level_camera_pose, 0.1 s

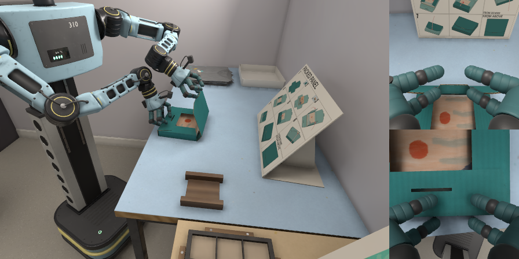R -112 512 815, 41 91 -9, -21 0 -98, 39, tips 18 -27 112, 19 27 112, -19 27 111, -19 -27 112. L 38 367 815, 81 57 -16, -19 0 -98, 23, tips 19 20 109, 19 -19 109, -19 -26 112, -19 26 112. Base. Camera 532, 1 56 83, 100 -3 0
R472628454541591491479500402039t500500500i500500500m500500500r500500500 L509592454581557484481500402023t500500500i500500500m500500500r500500500 B500500500

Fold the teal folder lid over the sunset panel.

R472629454540591491480500402041t500498501i500502502r500499500 L508592454580558484481499402023m500529477r500471477
